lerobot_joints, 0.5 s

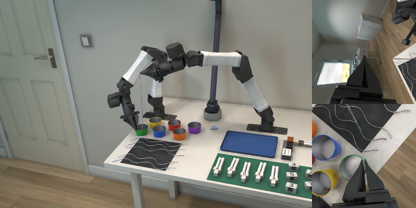R joints -40 -11 143 46 61 90, 288 -336 41, 33 35 -88, 76 -64 3, 6. L joints 57 28 52 24 80 90, 330 -244 381, 38 -89 -24, -13 21 -97, 0. Camera 1661 433 933, -82 -38 -43, -38 92 -9
{"right_j1.pos": -40.4, "right_j2.pos": -10.7, "right_j3.pos": 143.3, "right_j4.pos": 45.8, "right_j5.pos": 61.4, "right_j6.pos": 89.7, "right_grip.pos": 8, "left_j1.pos": 56.8, "left_j2.pos": 28.2, "left_j3.pos": 52.1, "left_j4.pos": 23.9, "left_j5.pos": 80.4, "left_j6.pos": 89.7, "left_grip.pos": 0}

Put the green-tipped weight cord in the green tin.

{"right_j1.pos": -40.4, "right_j2.pos": -10.7, "right_j3.pos": 143.3, "right_j4.pos": 45.8, "right_j5.pos": 61.4, "right_j6.pos": 89.7, "right_grip.pos": 7, "left_j1.pos": 63.7, "left_j2.pos": 27.6, "left_j3.pos": 58.3, "left_j4.pos": 8.4, "left_j5.pos": 81.4, "left_j6.pos": 87.3, "left_grip.pos": 0}
